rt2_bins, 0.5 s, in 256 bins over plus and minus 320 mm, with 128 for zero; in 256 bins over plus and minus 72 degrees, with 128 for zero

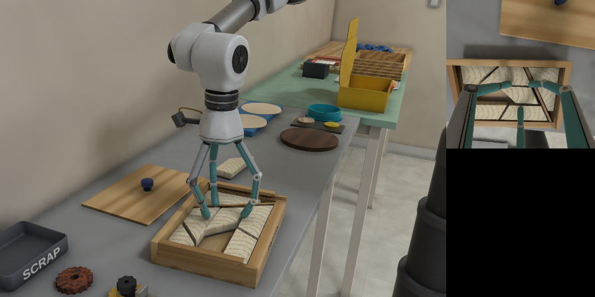R 409 152 43, -2 0 -100, -36 -93 0, 58, tips 0 -30 199, 24 13 199, -43 25 200. Base. Camera 97 818 463, 39 -84 -37, -90 -43 4

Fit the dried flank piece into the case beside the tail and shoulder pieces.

0 121 128 137 115 135 128 171 128 128 128 128 128 128 128 128 128 128 128 128
